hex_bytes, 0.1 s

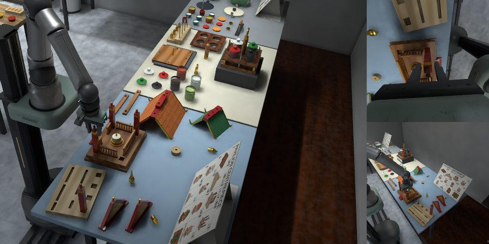R -263 1122 1171, 3 99 12, -96 0 28, 34. Base. Camera 2149, 6 66 75, 100 -10 0

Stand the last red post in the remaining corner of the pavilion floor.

7F87FA723800800800B10800800800
